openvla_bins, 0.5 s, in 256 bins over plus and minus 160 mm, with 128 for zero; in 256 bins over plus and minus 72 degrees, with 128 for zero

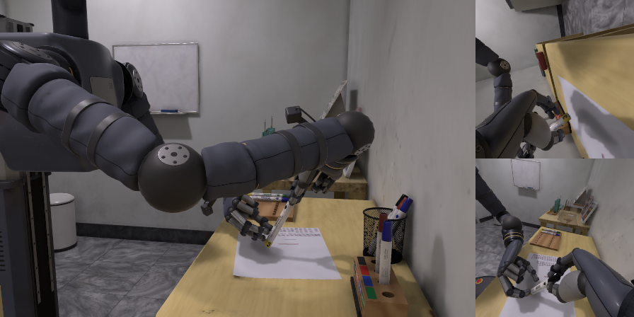R 119 81 834, -44 82 37, 27 -27 93, 6, tips 15 36 124, 24 57 125, 6 58 125, -10 43 56, -22 42 51. L 60 157 876, 82 50 -27, 40 -15 90, 27, tips 14 -26 125, 23 -68 125, 6 -68 125, -10 -42 59, -22 -40 54. Base. Camera 354, 0 -99 -16

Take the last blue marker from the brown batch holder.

135 113 105 121 148 116 0 128 128 128 128 129 128 128 128 128 128 128 128 128 128 128 123 101 191 135 120 149 74 128 128 128 128 128 128 128 128 128 128 128 131 128 128 129 128 128 128
